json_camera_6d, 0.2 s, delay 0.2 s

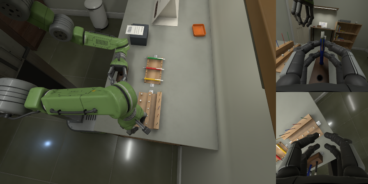R -11 130 545, 15 44 88, -66 71 -24, 12, tips 18 -15 146, 18 14 147, -18 14 147, -18 -14 147. L -110 -39 670, -7 93 -36, -100 -7 -1, 6, tips 19 11 146, 18 -10 146, -18 -11 146, -18 11 146. Base. Camera 716, -5 -37 -93
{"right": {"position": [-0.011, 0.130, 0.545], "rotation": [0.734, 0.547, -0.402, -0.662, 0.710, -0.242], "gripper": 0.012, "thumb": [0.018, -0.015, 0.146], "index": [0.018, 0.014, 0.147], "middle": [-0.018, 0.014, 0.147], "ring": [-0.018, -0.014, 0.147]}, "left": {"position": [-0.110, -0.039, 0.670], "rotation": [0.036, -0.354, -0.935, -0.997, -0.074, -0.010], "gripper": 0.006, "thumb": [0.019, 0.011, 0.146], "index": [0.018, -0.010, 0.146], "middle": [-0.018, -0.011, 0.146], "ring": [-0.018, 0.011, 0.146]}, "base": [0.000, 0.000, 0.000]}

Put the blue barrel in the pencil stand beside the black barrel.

{"right": {"position": [-0.011, 0.130, 0.545], "rotation": [0.734, 0.547, -0.402, -0.662, 0.710, -0.242], "gripper": 0.013, "thumb": [0.018, -0.014, 0.146], "index": [0.018, 0.014, 0.147], "middle": [-0.018, 0.014, 0.147], "ring": [-0.018, -0.014, 0.147]}, "left": {"position": [-0.114, -0.039, 0.672], "rotation": [-0.029, -0.356, -0.934, -0.998, -0.050, 0.050], "gripper": 0.000, "thumb": [0.019, 0.002, 0.141], "index": [0.018, 0.004, 0.139], "middle": [-0.018, 0.005, 0.138], "ring": [-0.018, -0.005, 0.138]}, "base": [0.000, 0.000, 0.000]}
